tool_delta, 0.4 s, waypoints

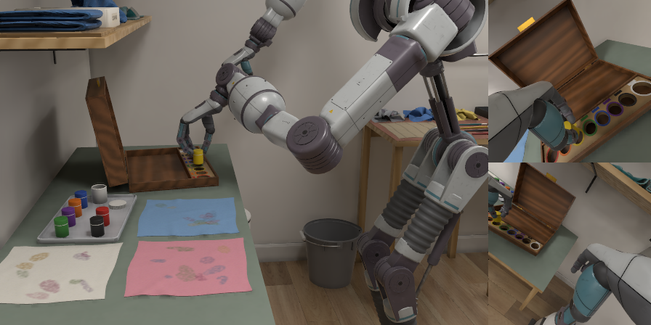R -34 343 2137, 1 100 0, -98 1 -19, 62, tips 21 2 153, 21 114 155, 8 55 93. L -153 464 1707, 0 100 0, 99 0 14, 18, tips 22 -36 153, 30 -69 154, 6 -79 154. Base. Camera 553, 0 29 96, 100 0 0

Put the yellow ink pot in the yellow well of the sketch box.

R500500500500500500501t500499500i500501500m500500500 L499500508500500500485t498493498i500501499m500506498 B500500500
